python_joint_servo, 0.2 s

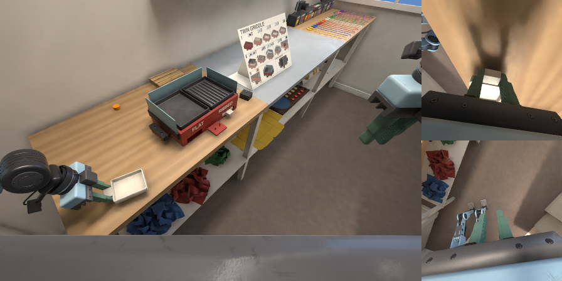R joints 96 66 -53 124 102 -115 -121, 358 -327 293, 1 0 -100, 0 -100 0, 21. L joints 99 82 -110 127 79 -50 -19, 347 322 40, 15 -31 -94, 90 45 0, 31. Torso joints 481. Base. Head 0 50. Camera 136 1 548, 64 0 -77, 0 -100 0
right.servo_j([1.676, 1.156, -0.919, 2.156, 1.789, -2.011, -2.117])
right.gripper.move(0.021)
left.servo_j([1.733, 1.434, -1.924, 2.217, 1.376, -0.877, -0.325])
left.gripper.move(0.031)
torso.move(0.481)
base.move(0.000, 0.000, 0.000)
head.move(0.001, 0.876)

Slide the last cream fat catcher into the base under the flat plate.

left.servo_j([1.746, 1.293, -1.912, 2.276, 1.215, -0.912, 0.094])
left.gripper.move(0.000)
head.move(-0.001, 0.876)
